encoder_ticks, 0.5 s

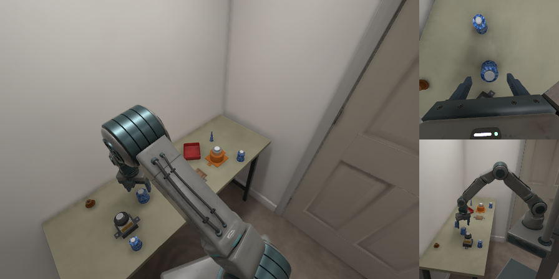R joints -37 46 -8 96 8 39 45, 529 282 85, 1 -1 -100, -34 -94 1, 80. Torso joints 530. Base. Camera 3 124 788, 71 -23 -67, -31 -95 0
1623,2572,1952,3137,2144,2488,2558,80,530,0,0,2048

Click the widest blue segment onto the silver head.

1632,2625,1961,3127,2150,2444,2552,62,530,0,0,2048
